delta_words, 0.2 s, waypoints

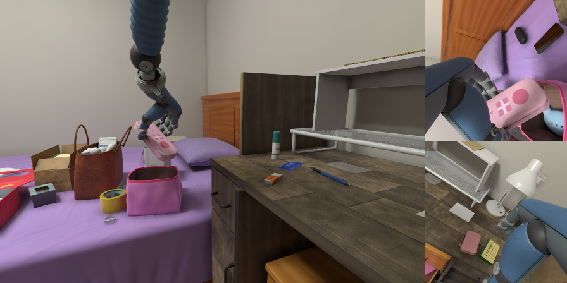R 206 -89 6, 0 100 0, 93 0 36, 154, tips 26 -17 196, 37 167 199, 7 168 200, -22 168 194. L -230 111 790, -51 80 32, -56 -3 -83, 77, tips 26 -22 198, 37 -125 199, 7 -125 199, -22 -125 194. Camera 941, 0 18 98, 100 1 0

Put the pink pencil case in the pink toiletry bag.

R right 0 tipaway 0 L left 27 down 36 away 28 tipaway 3 ccw 1 tipleft 1 close 15t499483498i500510499m500505499r500502500
